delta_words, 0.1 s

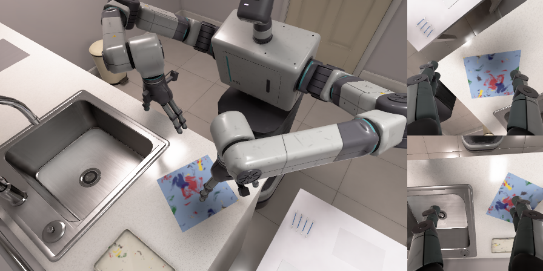R -148 586 521, 0 100 0, 81 0 -59, 126, tips 0 -75 146, 12 74 147, -12 74 147. L 44 630 295, 2 100 -2, -95 1 -32, 126, tips 0 75 145, 12 -74 147, -12 -74 147. Camera 760, -3 80 60, 100 4 0

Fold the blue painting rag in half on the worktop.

R right 4 down 6 near 6 ccw 3 close 4t500506500i500494500m500494500 L left 3 down 4 near 1 close 3t500493500i500507500m500507500
